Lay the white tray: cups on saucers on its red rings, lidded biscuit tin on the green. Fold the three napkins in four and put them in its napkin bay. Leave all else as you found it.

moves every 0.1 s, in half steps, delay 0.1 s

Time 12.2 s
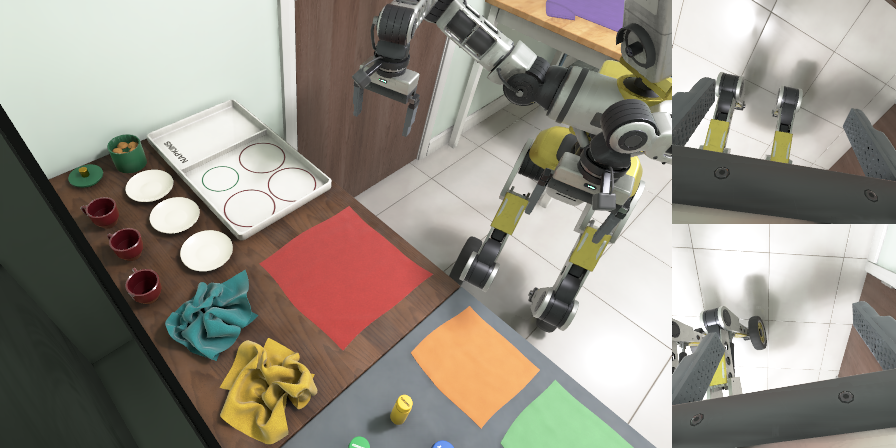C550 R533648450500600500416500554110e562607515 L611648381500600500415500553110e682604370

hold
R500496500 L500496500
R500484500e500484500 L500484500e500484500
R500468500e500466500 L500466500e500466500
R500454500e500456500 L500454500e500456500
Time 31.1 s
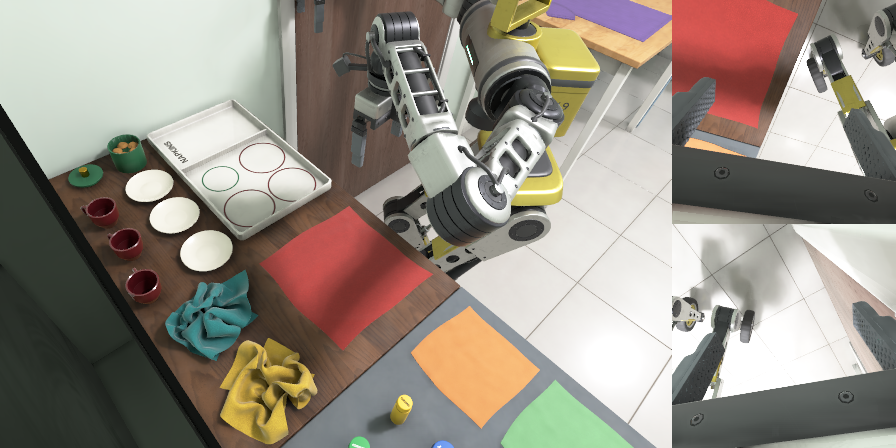C550 R491637542500600500459500591110e548607579 L527634413500600500566500576110e549604349

B503500500
hold
hold
hold
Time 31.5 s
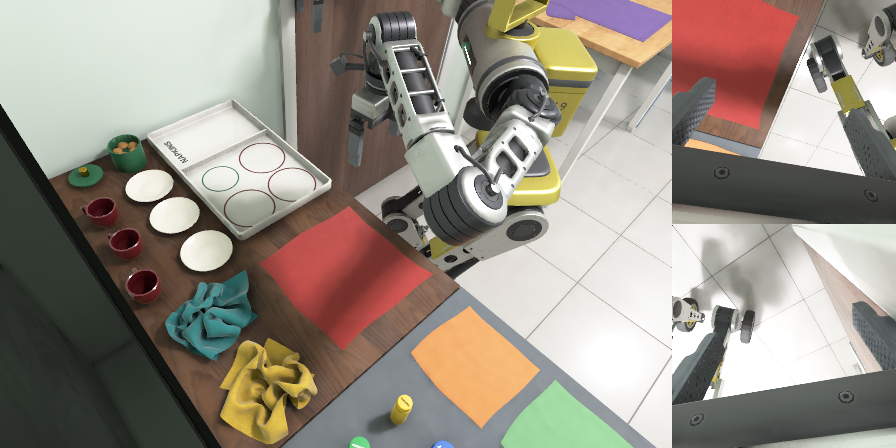C550 R490637542500600500460500591110e547607579 L526634413500600500566500576110e548604349

R500500500500500500500
hold
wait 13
B500500502
B500500511
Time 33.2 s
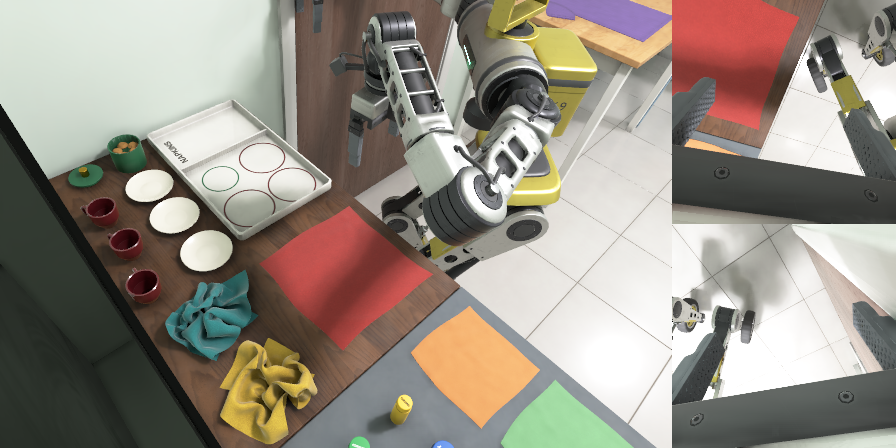C550 R490637542500600500460500591110e547607579 L526634413500600500566500576110e548604349

B500500527
B500500545
R481500469 L495504494 B500500558
R495504504506502495500 B500500498
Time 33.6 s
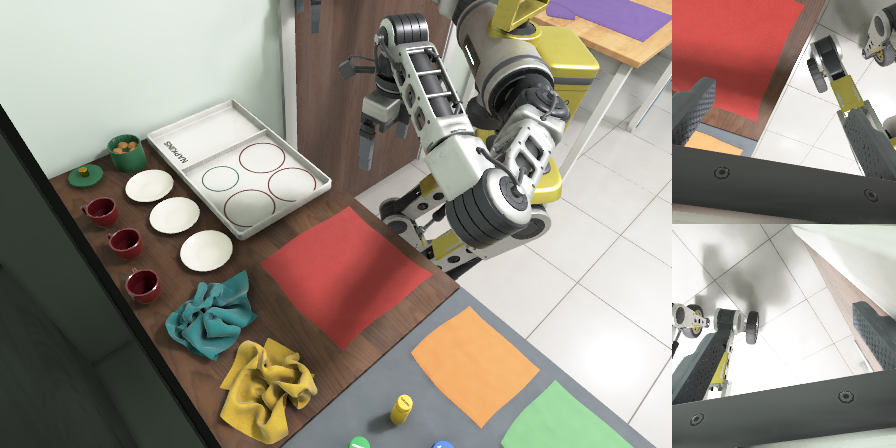C550 R489636540498600498463501593110e543608579 L530633410499600499561501579110e555604346

hold
L505496506
hold
hold
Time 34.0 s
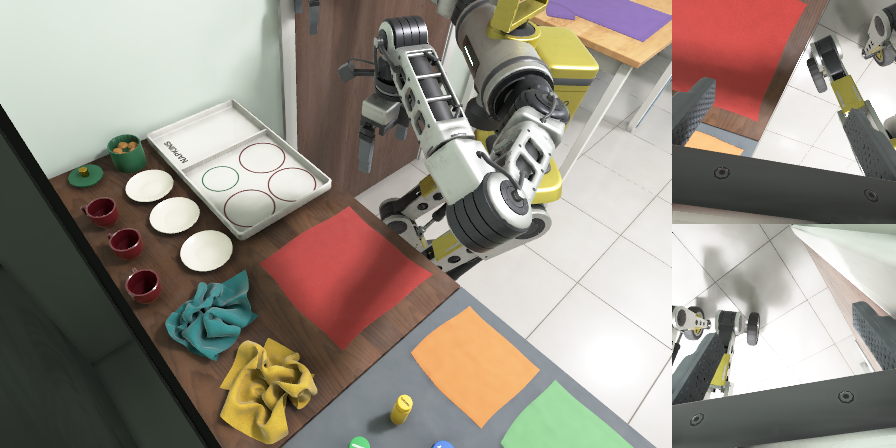C550 R489637541500600501465499594110e544608579 L530634409500600500561500579110e554604346

hold
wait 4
R500500500
hold
hold
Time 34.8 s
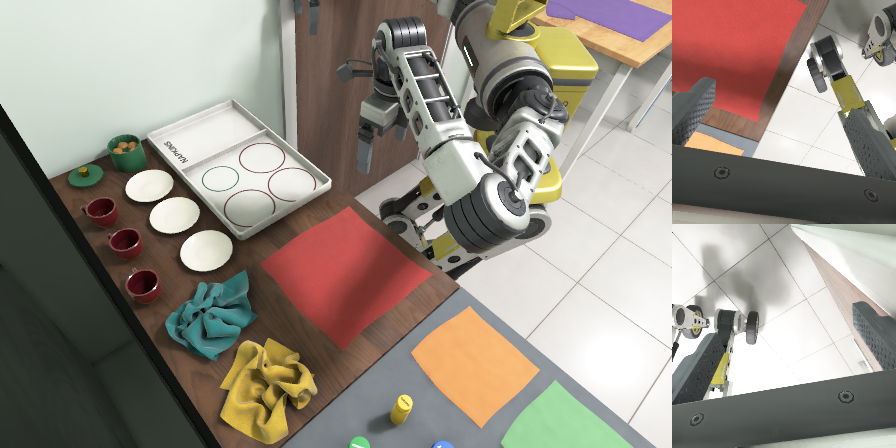C550 R489637540500600501464499593110e544608579 L529634409500600500561500579110e554604346

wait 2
R508500494e505494504
R519500485e509486506
R523500480e513482507
R521500479e507482502
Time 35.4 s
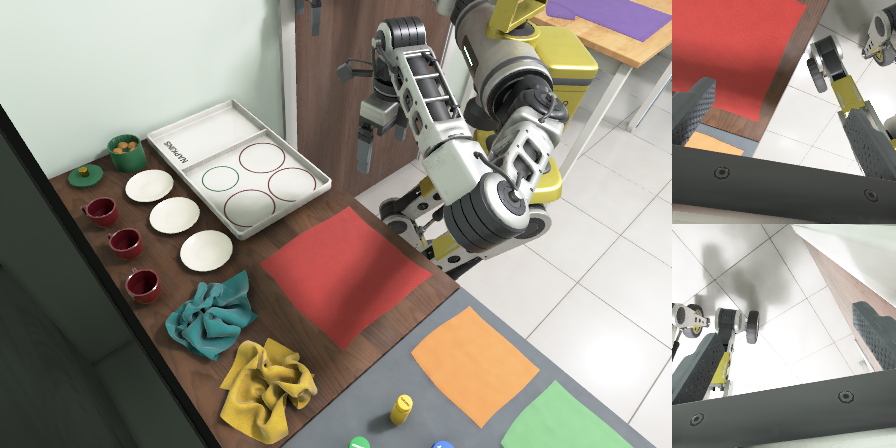C550 R490637539500600501464499593110e545606579 L529634409500600500561500579110e554604346

R516500465500496500500e496488495
R511500449500494500500e485490487
R511500441499492498500e478492481
R509498443499492498500e473498478
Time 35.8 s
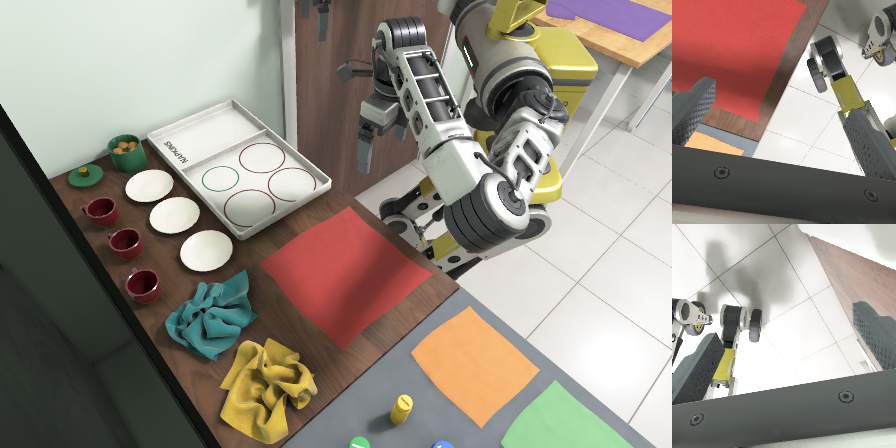C550 R494637531500600501462499592110e544603578 L529634409500600500561500579110e554604346

R509500443497492500500e476496478
R508500441498492501500e473496475
R508500441500492500500e475492474
R509500446500492500500e475496474
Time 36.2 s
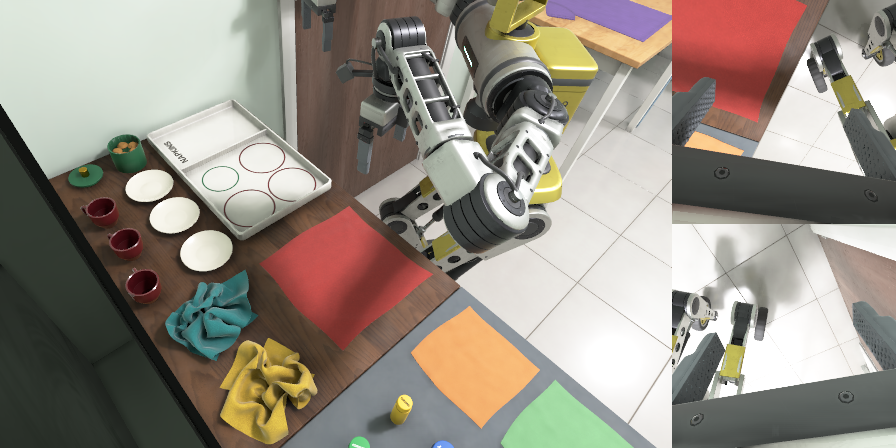C550 R496637518500600500456500590110e538602573 L529634409500600500561500579110e554604346

R506500468500494500500e485498484
R503500490
hold
hold
